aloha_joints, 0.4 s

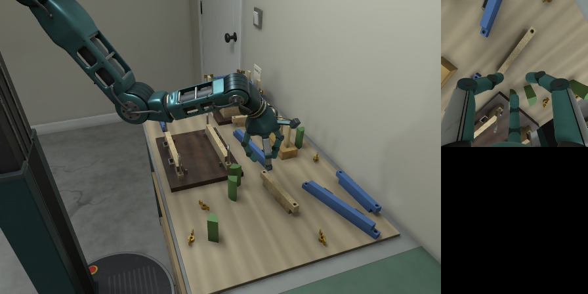R joints 25 25 83 23 -70 135, 566 -194 152, 10 -12 -99, -96 -28 -6, 46, tips 0 -31 153, 27 16 153, -27 16 153. Torso joints 837. Base. Camera 216 -878 709, 25 79 -56, 95 -31 -2
[0.440, 0.441, 1.444, 0.410, -1.227, 2.362, 0.31, 0.000, -0.031, 0.153, 0.027, 0.016, 0.153, -0.027, 0.016, 0.153, 0.837, 0.000, 0.000, 0.000]

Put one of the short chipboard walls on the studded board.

[0.457, 0.505, 1.082, 0.434, -0.853, 2.317, 0.31, 0.000, -0.031, 0.153, 0.028, 0.016, 0.153, -0.028, 0.016, 0.152, 0.837, 0.000, 0.000, 0.000]
